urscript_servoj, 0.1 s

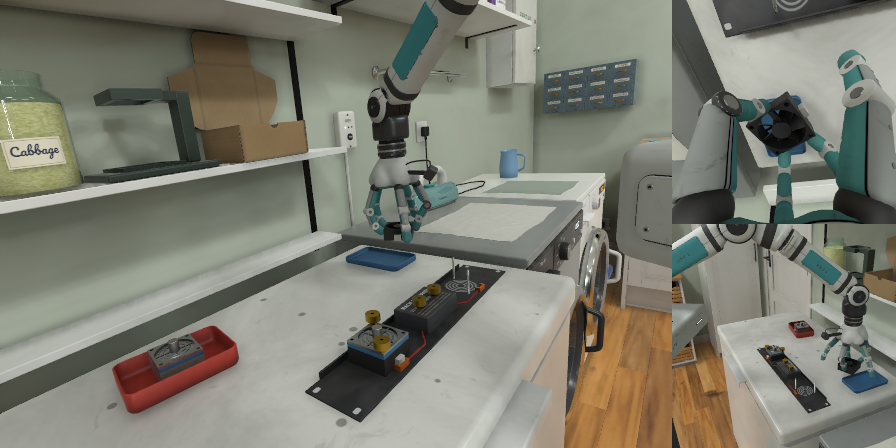R joints -12 53 75 0 52 -46, 700 136 99, 1 0 -100, 53 85 0, 61, tips 0 -39 146, 91 -30 144, 22 32 146, -22 31 146, -96 -31 142. Torso joints 772. Base. Camera -27 470 313, 94 -25 -24, -29 -95 -11
servoj([-0.2075, 0.9293, 1.3004, 0.0005, 0.9022, -0.8000])
rq_move(156)
set_thumb([0.000, -0.039, 0.146])
set_index([0.091, -0.030, 0.144])
set_middle([0.022, 0.032, 0.146])
set_ring([-0.022, 0.031, 0.146])
set_little([-0.096, -0.031, 0.142])
set_torso([0.772])
set_base([0.000, 0.000, 0.0000])

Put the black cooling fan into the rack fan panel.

servoj([-0.1970, 0.8058, 1.5350, 0.0077, 0.8009, -1.1908])
rq_move(180)
set_thumb([0.000, -0.022, 0.140])
set_index([0.090, -0.029, 0.144])
set_middle([0.016, 0.020, 0.142])
set_ring([-0.016, 0.019, 0.142])
set_little([-0.095, -0.031, 0.143])
set_base([0.000, 0.000, -0.0001])
